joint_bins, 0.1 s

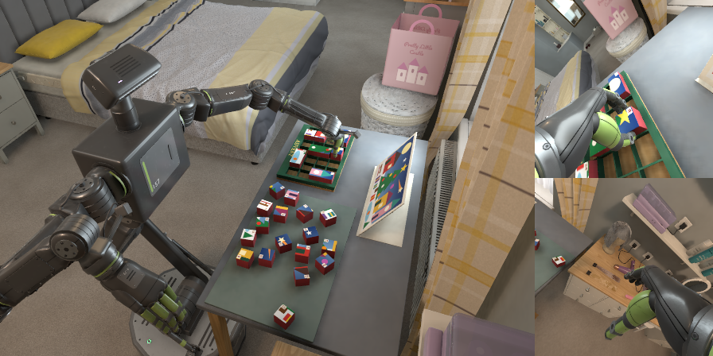R joints 99 94 -59 120 -87 91 -154, 352 -409 1177, 0 -1 -100, 100 0 0, 96, tips 15 -12 123, 21 106 124, 4 106 125, -13 107 122, -28 104 102. L joints 69 59 -91 55 52 -71 101, 493 626 825, -1 1 -100, 0 -100 -1, 41, tips 15 -18 124, 24 -74 125, 6 -74 125, -10 -42 56, -22 -41 51. Torso joints 436. Base. Camera 739 -706 1909, -29 67 -68, 93 36 -4

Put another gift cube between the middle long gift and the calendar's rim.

128 128 128 128 128 128 128 255 128 128 128 128 128 128 128 128 128 128 128 128 128 128 128 126 127 128 126 128 130 128 69 128 128 128 128 128 128 128 128 128 128 128 128 128 128 128 128 128 128 128
